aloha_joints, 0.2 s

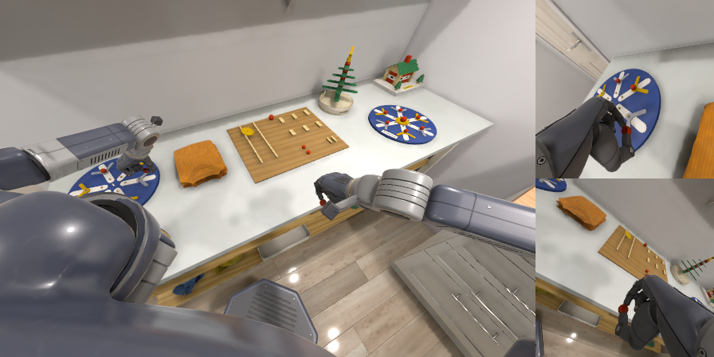R joints 41 93 -94 123 62 -59 52, 392 -38 132, 0 0 -100, 77 64 0, 5, tips 18 32 107, 18 60 108, 6 46 63, -10 43 56, -22 42 51. L joints 89 94 -109 93 57 -84 113, 339 590 69, 0 -1 -100, 21 -98 1, 5, tips 18 -32 107, 18 -59 108, 7 -45 63, -10 -43 56, -22 -42 51. Torso joints 580. Base. Head 20 53. Camera 102 27 583, 56 20 -80, 34 -94 0
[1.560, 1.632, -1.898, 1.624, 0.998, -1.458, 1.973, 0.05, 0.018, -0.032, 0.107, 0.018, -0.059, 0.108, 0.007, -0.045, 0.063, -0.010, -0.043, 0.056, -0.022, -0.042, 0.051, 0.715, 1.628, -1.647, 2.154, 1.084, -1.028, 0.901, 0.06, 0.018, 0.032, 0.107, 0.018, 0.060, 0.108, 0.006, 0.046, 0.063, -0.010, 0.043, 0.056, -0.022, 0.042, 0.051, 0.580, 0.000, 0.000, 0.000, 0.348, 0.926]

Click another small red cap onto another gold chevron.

[1.622, 1.630, -1.906, 1.525, 1.005, -1.417, 1.913, 0.00, 0.018, -0.036, 0.105, 0.019, -0.054, 0.106, 0.007, -0.045, 0.063, -0.010, -0.044, 0.055, -0.022, -0.042, 0.051, 0.715, 1.627, -1.649, 2.153, 1.082, -1.028, 0.901, 0.00, 0.017, 0.035, 0.105, 0.019, 0.054, 0.105, 0.006, 0.045, 0.063, -0.010, 0.043, 0.055, -0.021, 0.041, 0.051, 0.581, 0.000, 0.000, 0.000, 0.345, 0.926]
